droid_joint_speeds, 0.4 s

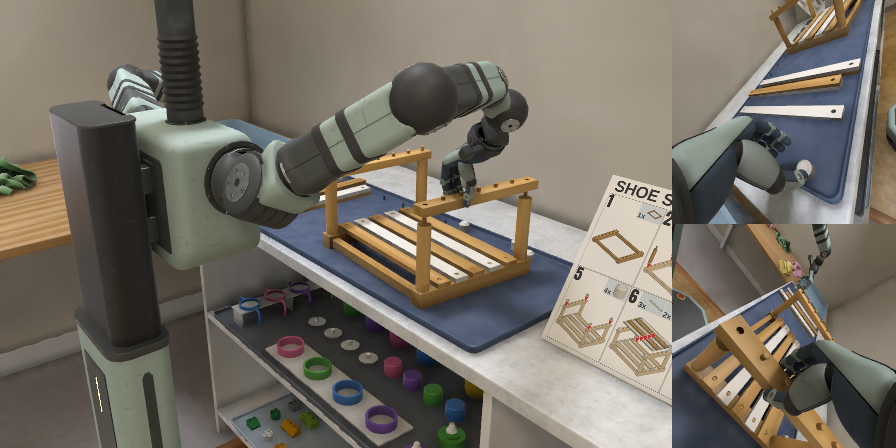R joints 153 52 29 101 38 -53 -115, 450 -261 201, 5 -2 -100, 8 100 -1, 24, tips 12 21 104, 17 57 105, 3 58 105, -10 58 102. L joints 149 74 6 62 52 -61 -125, 380 548 65, -16 -22 -96, -81 58 0, 38, tips 13 -14 104, 18 -65 105, 3 -65 105, -10 -65 102. Torso joints 677. Base. Camera -428 -1072 634, 55 75 -38, 80 -60 -2

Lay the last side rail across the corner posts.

[-0.04, 0.02, -0.01, 0.03, -0.03, 0.05, -0.01, 0.89, 0.000, 0.000, 0.000, 0.000, 0.000, 0.000, 0.000, 0.000, 0.000, 0.000, 0.000, 0.000, 0.00, 0.00, 0.00, 0.00, 0.00, 0.00, 0.00, 0.53, 0.000, 0.000, 0.000, 0.000, 0.000, 0.000, 0.000, 0.000, 0.000, 0.000, 0.000, 0.000, 0.000, 0.000, 0.000, 0.000]
